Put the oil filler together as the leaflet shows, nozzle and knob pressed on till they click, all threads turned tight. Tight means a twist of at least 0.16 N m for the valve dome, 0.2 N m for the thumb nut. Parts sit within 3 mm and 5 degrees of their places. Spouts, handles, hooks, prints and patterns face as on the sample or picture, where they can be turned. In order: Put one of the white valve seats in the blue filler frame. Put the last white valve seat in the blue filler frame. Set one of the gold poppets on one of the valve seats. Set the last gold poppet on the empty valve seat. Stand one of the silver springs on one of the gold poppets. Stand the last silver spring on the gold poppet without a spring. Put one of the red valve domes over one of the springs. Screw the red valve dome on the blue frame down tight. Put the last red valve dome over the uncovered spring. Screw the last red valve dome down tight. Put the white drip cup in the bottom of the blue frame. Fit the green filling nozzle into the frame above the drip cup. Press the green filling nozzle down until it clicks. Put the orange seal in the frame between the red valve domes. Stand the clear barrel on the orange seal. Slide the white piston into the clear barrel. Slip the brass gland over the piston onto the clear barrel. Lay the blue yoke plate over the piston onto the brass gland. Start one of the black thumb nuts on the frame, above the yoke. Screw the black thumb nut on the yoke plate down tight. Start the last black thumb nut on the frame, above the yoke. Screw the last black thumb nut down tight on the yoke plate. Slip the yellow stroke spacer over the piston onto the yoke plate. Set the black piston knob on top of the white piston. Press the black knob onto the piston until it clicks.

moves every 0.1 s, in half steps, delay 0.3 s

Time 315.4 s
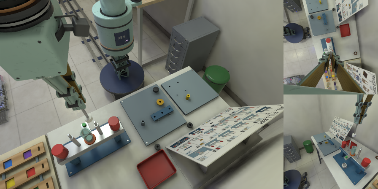C556 R455593306501600500518500402006e452501423

R496552497
R498540500
R500524500
R502516500
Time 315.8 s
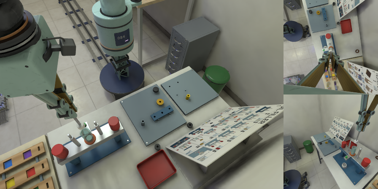C556 R450604304501600501518500402006e450503421

hold
hold
hold
hold
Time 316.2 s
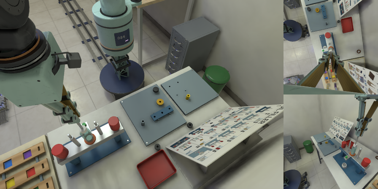C556 R450609304500600500518500402006e451504420

hold
R498502500
R498506498
R500508498
R500510500
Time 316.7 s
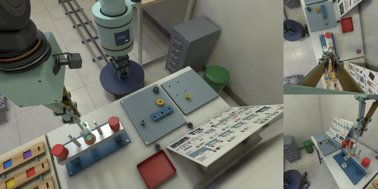C556 R450609304500600500518500402006e450504420

R500510500
R500512500
R500512500
R500510500
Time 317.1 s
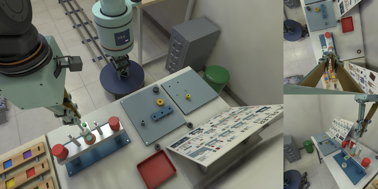C556 R449611304500600500518500402006e450504420

R500512500
R500514500
R500516500
R500518500
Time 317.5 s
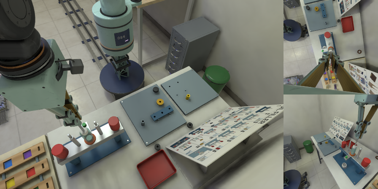C556 R449613304500600500518500402006e450505419

R500518498
R500518498
R500520500
R500520500
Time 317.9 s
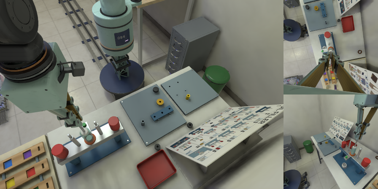C556 R449616304500600500518500402006e450505419

R500518500
R500518500
R500520500
R500520500
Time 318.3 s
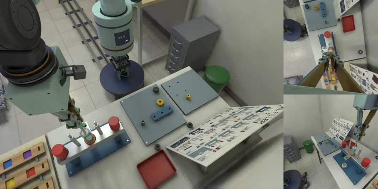C556 R449618304500600500518500402006e450505419

R500520498
R500520498
R500520500
R500518500
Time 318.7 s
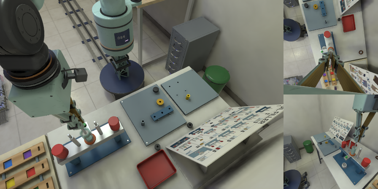C556 R449620304500600500518500402006e450506418

R500518500
R500520500
R500520500
R500520500
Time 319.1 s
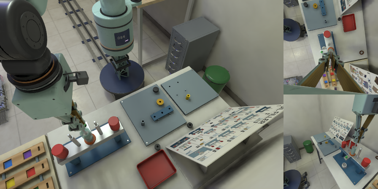C556 R449623304500600500518500402006e450507418

R500520500
R500518500
R500514500
hold
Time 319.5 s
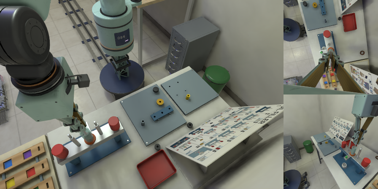C556 R449625304500600500518500402006e450507417

hold
hold
R500500500
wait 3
R500500500500500500511
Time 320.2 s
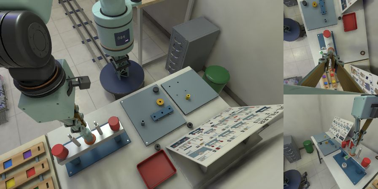C556 R449627304500600500518500402006e450507417

hold
hold
hold
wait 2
R500498498500500500538
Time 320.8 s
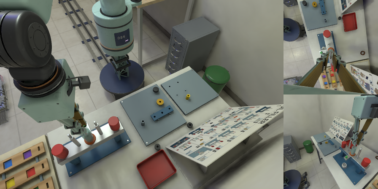C556 R449627304500600500518500402018e450507417

R500492498
R500478500
R502464502
R505454505500502500500
R513452510500504500500
R526462520500506500500
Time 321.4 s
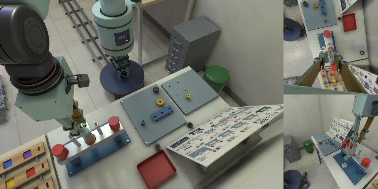C556 R449623304500600500518500402039e450507417

R538478530500506500500
R553498542502508500500
R566514552502512500500
R573526557500514500500
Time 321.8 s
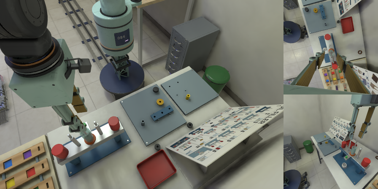C556 R455614308500600499514499401056e453500423

R575534559502516500500
R575540559502518500500
R575544557502520498500
R571546558502520498500
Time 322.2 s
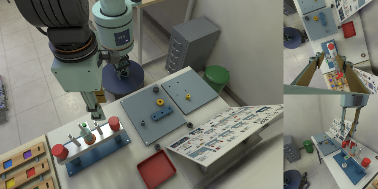C556 R470619320499600499503499400056e461493431

R569550554502520498500
R569552554502522498500
R567552554500522498500
R567556554500520498500
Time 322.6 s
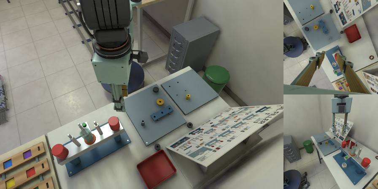C556 R486630333499600499487499401056e469490436

R568556552502520498500
R566560550502520498500
R564560549501520496500
R564564551501518496500
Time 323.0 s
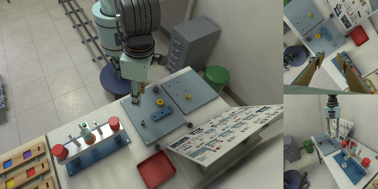C556 R501642345499600499471499404056e478490438

R560566549502516498500
R556566544502514498500
R549562539500510498500
R538558532500508498500
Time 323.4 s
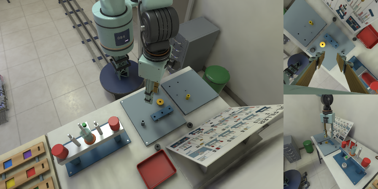C556 R515657356499600499458499409056e487492438

R529554522500506498500
R516546512500504498500
R507536507
R502526502
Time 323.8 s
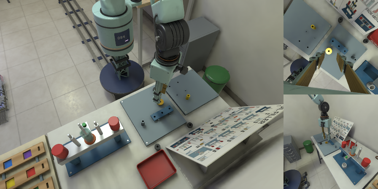C556 R524670363499600499451499413056e495497435

R500518500
R500506500500500498500
hold
hold
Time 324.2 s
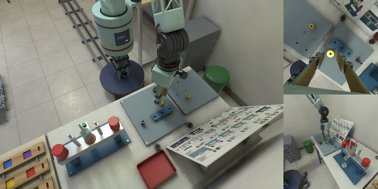C556 R525676363499600500451499413056e497500433

hold
R500506502
R500514502
R500522500
R500526500
